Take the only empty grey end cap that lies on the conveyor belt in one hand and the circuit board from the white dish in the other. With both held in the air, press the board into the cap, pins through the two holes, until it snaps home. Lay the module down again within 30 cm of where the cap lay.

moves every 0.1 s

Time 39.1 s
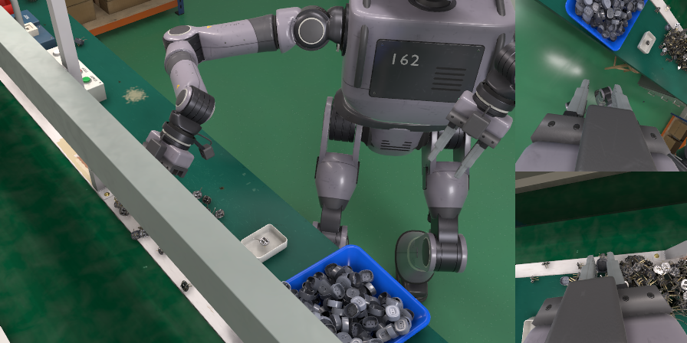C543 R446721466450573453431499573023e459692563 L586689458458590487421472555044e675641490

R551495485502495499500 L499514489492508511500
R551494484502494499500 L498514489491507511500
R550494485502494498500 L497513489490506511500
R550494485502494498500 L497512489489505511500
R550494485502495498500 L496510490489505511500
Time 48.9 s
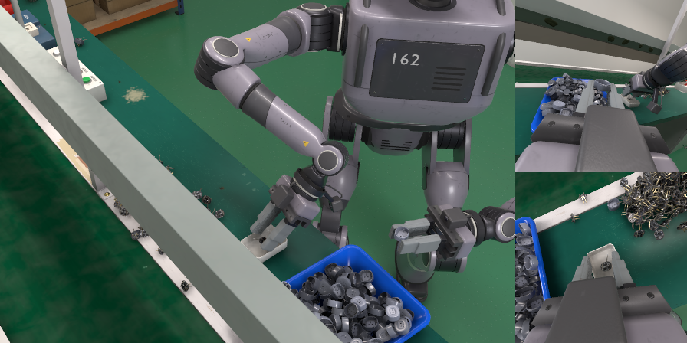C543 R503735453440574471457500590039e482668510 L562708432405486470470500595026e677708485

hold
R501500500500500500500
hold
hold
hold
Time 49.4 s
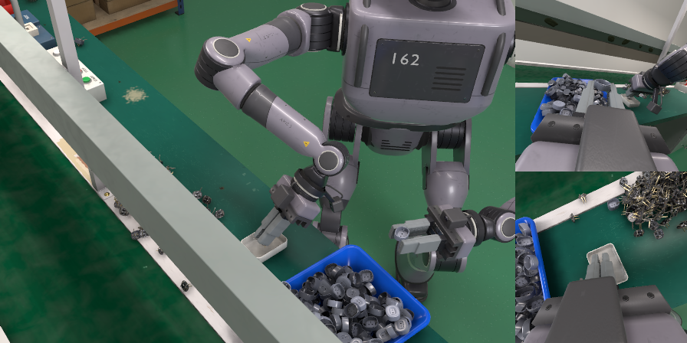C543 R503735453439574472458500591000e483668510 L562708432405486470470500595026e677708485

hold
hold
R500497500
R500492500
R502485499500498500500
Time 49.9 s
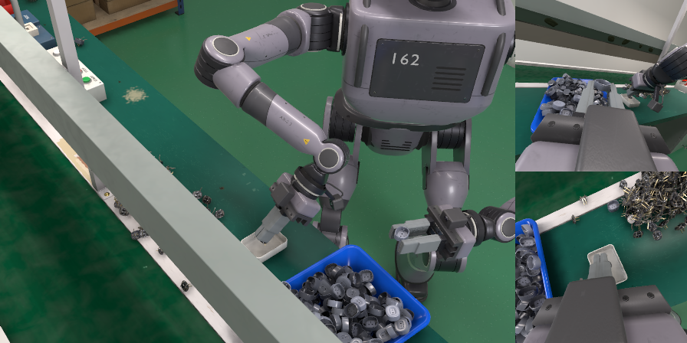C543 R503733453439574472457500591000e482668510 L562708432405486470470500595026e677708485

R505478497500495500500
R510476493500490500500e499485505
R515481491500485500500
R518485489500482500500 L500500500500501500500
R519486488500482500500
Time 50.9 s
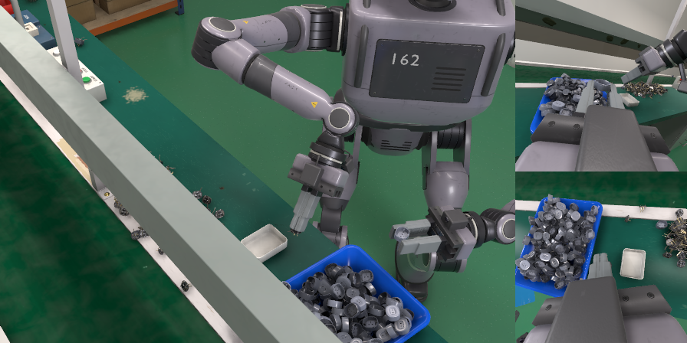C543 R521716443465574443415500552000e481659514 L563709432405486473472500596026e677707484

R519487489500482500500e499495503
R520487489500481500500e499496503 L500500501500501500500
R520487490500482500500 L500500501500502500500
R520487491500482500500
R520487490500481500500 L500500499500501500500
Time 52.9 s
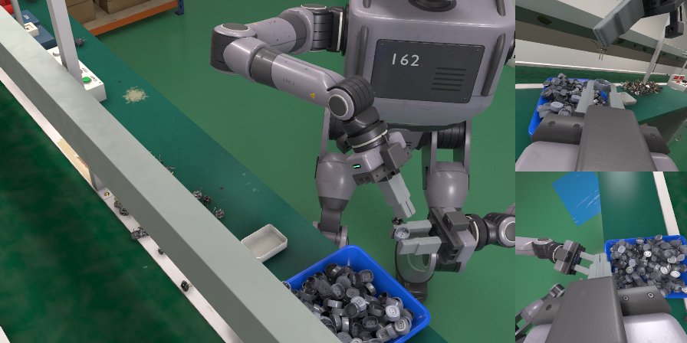C543 R565691429546574451427500432000e490658507 L563709432404486477477500597026e676704483

R516510513
R509513508500499500500
R504514504
R501510501
hold
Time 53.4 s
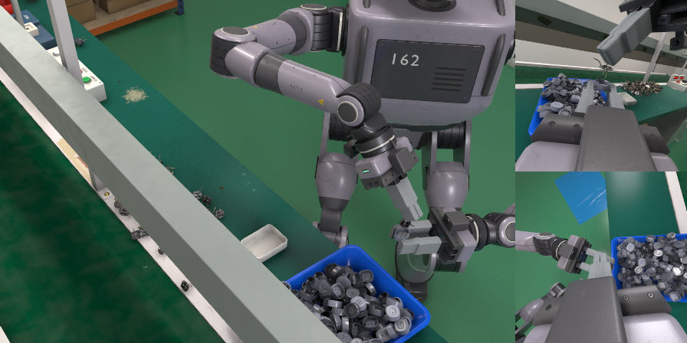C543 R569697432546574452428500431000e490660507 L562709432404486477476500597026e676704483

hold
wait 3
R500502499500501500500
R499504499501502501500
R500506499
R500505499501502501500
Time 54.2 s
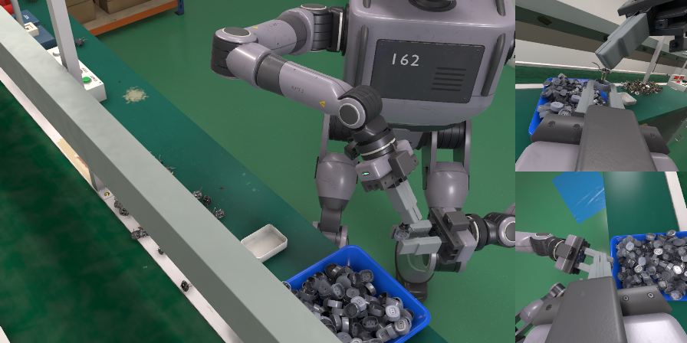C543 R569698431545575452426500432000e490660506 L563709432404486477476500597026e676704483

R500506500
R500504500
hold
hold
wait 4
R499501500499500499500
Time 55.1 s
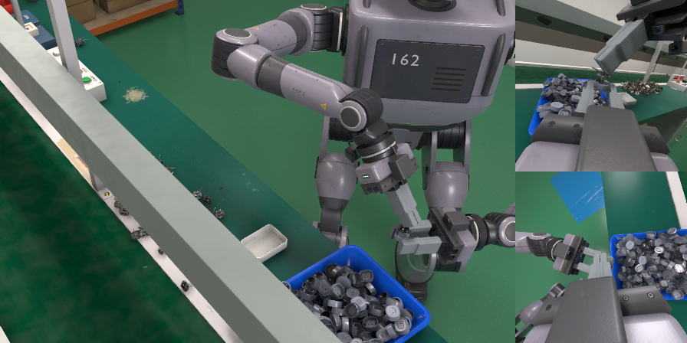C543 R569700431544576452426500433000e490660506 L563709432404486477477500597026e676704483

R499502501
R500504501
R501504500
R500505500
R500505500
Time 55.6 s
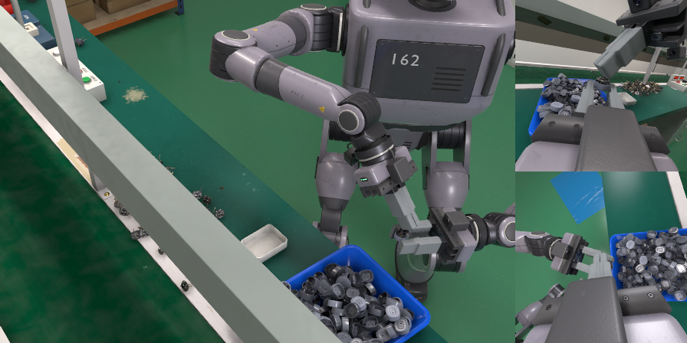C543 R568702431545575451426500433000e489662506 L562709432404486477477500597026e676704483

R500505500
R500504500
Re500497501
hold
hold
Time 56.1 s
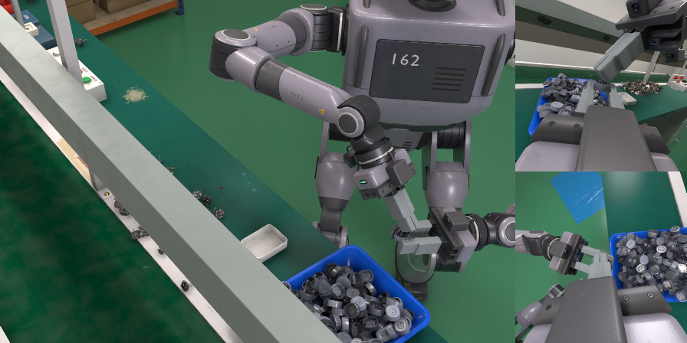C543 R568703431545575451426500433000e489661506 L563709432404486477476500597026e676704483

R500502500
R500505500
R500509500
R500511500501500500500
R500512500
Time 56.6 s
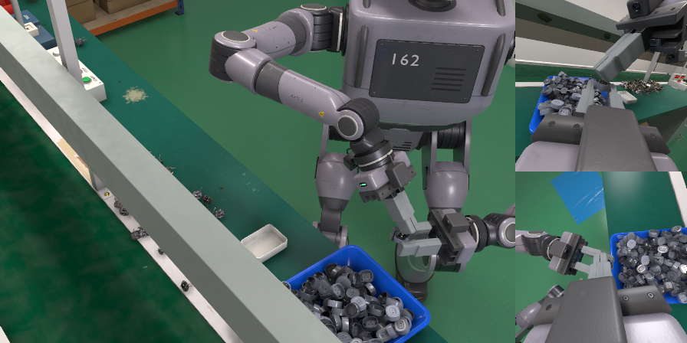C543 R569704431545574451426501433000e489662506 L563710432404487476476499597026e676704483

R500513501 L499495501499501501500
hold
R499510500
R499506500
R499502500
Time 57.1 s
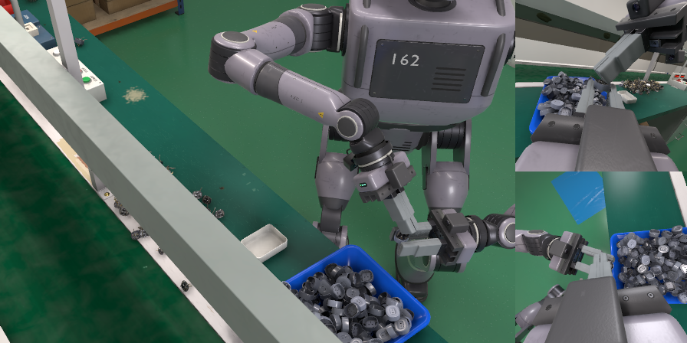C543 R569704432545574451426501433000e489662506 L563710432404487477477500597026e676704483

R499498500
R500497500
R500499500
hold
hold
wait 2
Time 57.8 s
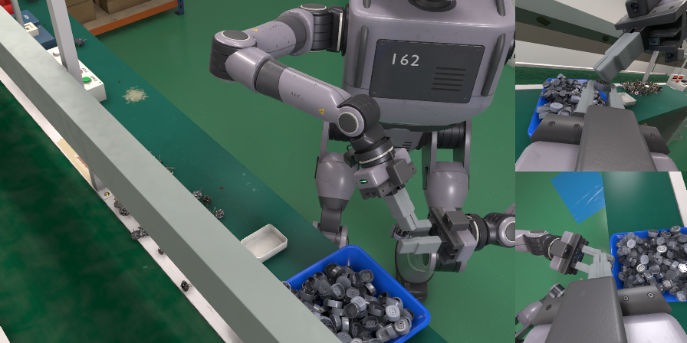C543 R568703432545575451426501433000e489662506 L562708432404486477477500597026e676703483

hold
hold
R500500500500501500517
hold
R500500500500500500500
hold
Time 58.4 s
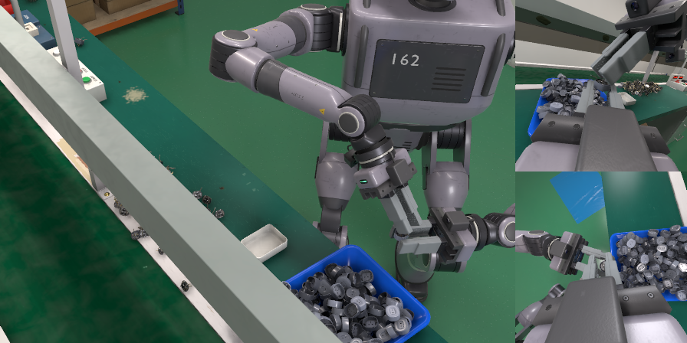C543 R568703432544575451425501434017e489662506 L562708432404486477477500597026e676704483

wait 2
R501499500
R502499502499499500500
R503500503498498500500
R503503503
R502507502
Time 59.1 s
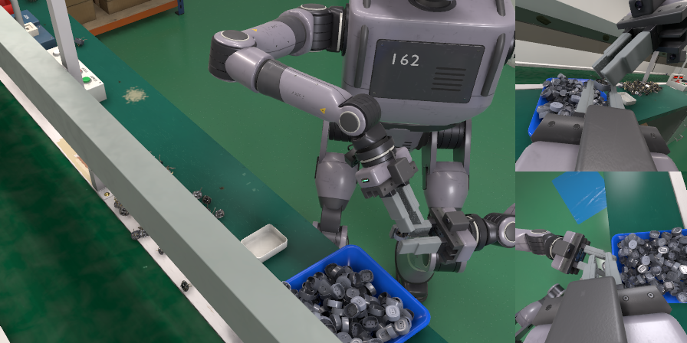C543 R570703433545574451427500432017e489662506 L562709432404486477477500597026e676704483

R501509501
R500511501 L500499500
R499513501
R499515500
R499515500e501501499
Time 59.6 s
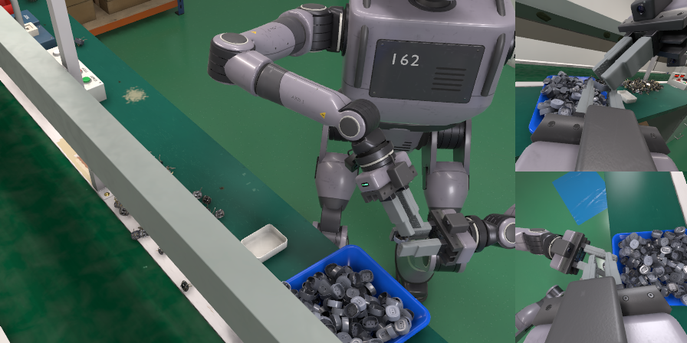C543 R570706433546573450427499432017e489664506 L563710432404488477477500597026e676704483

R499515501
hold
hold
hold
R499511501
R499507501
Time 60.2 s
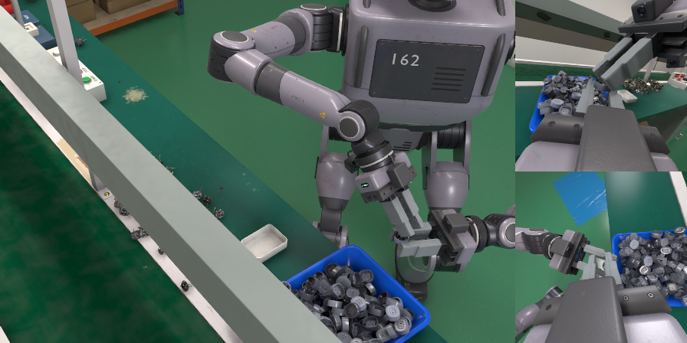C543 R570706433546573449427499432017e489662507 L563710432404488477477500597026e676703483

R499502501
R499498501
R499496499
R498496498
R497499496
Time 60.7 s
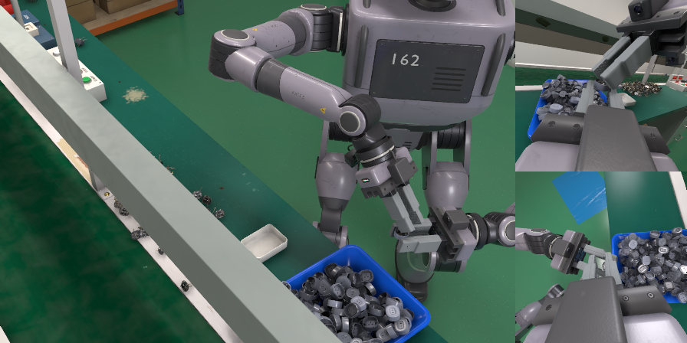C543 R569703433545574451427500432017e489661507 L562707433404485478477500597026e676703483

R497501496
R499502498
hold
hold
hold
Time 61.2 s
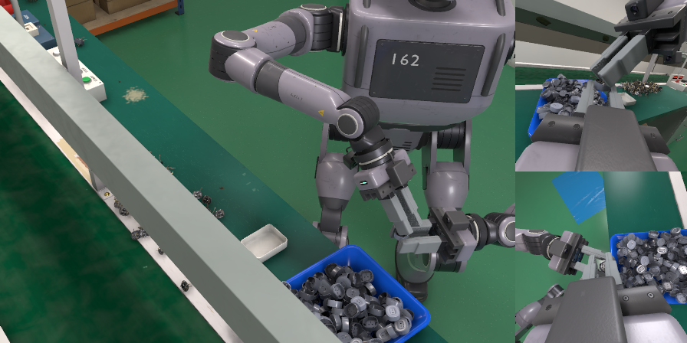C543 R569703432545574451426500432017e489662506 L562708432404486477477500597026e676703483

hold
hold
R500500500500500500483
hold
hold
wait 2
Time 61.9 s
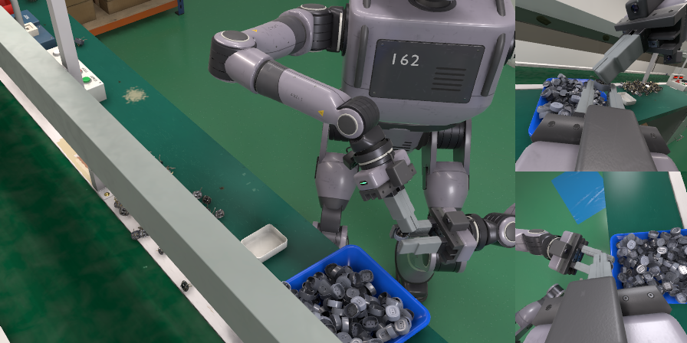C543 R569703432545574451426500432000e489662506 L562708432404486477477500597026e676703483

R500498500
R500497500
hold
hold
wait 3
L500502500500500500520
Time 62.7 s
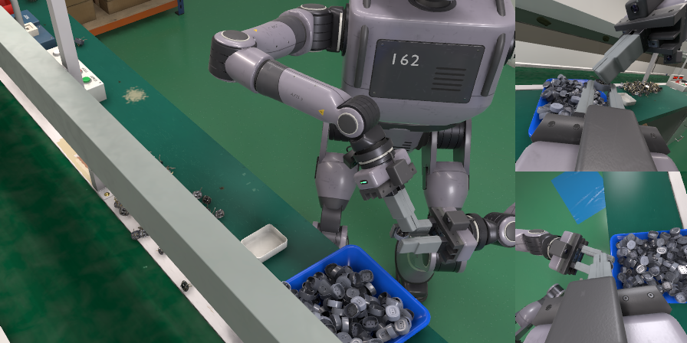C543 R569703431545574451426500432000e489662506 L562708432404485477477500597026e676703483

hold
hold
hold
hold
hold
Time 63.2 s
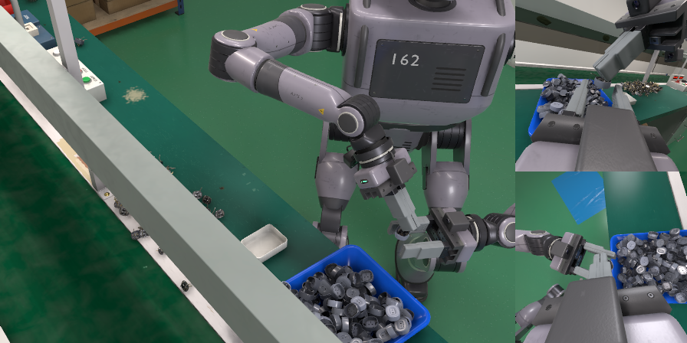C543 R569702431545574451426500432000e489662506 L563709432404485477477500597046e676704483

R497499500 L502500501
R493497499 L507500502
R485494497500501500500 L514502503
R475492496501504500500 L518503504e516495504
R470495497503509500500 L521503505e519494505
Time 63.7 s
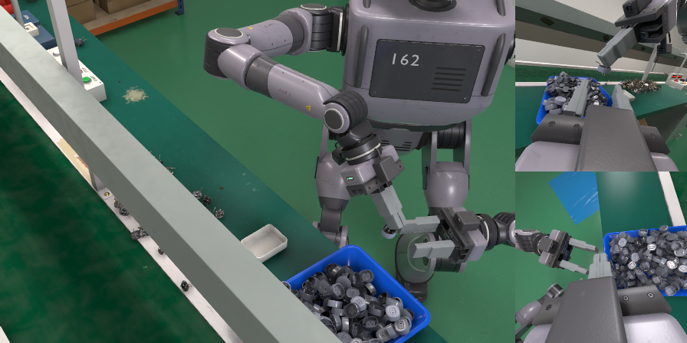C543 R561700430543575450424501435000e486662509 L569710434404486477477500597046e681703484

R470502501505514500500 L521502506e519497507
R471508503507516500500 L519503505e517499507
R471510503507517501500 L515503504e513499506
R471510503507518501500 L510502503e509499504
R472509504507518500500 Le504499502
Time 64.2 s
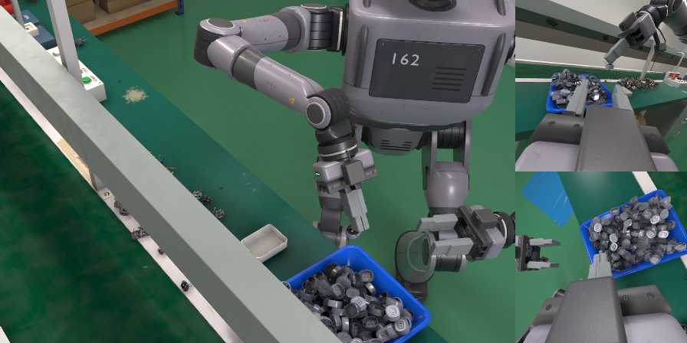C543 R545704432527581448408506462000e482660514 L577711436404485477477500597046e689702487

R471509504507518500500
R472509504506518501500
R473509504506517501500e497496505
R472510504507517500500e497496505
R472509504507518500500
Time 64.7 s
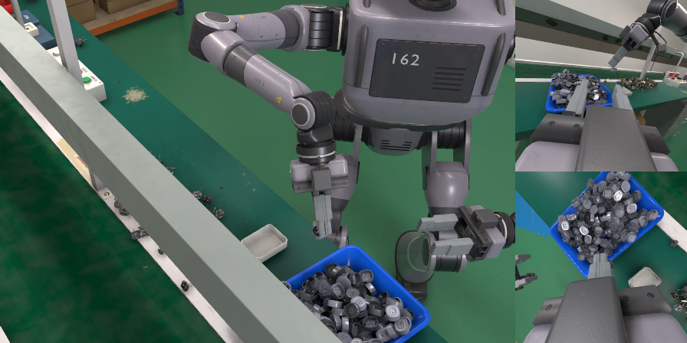C543 R530709434510587452401509495000e479658517 L577711436404485477477500597046e689702487

R472509505507518500500
R472509505506517500500
R472509505506517500500
R473509505507518501500
R473509505507518501500
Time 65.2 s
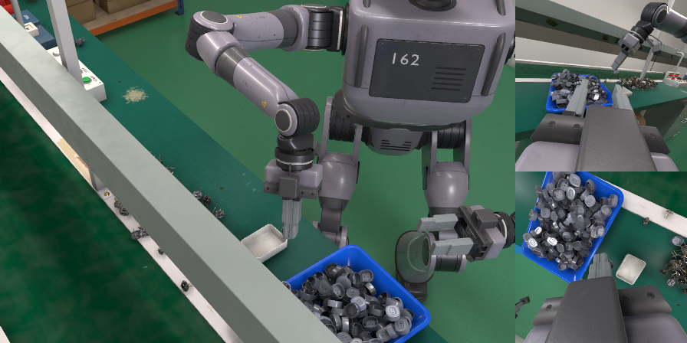C543 R515713437495592462404507529000e478659518 L577711436404485477477500597046e689702487

R473509505507517500500e501498500
R472509505507517500500
R473508505507518501500
R474509506506518500500
R473509506506517500500
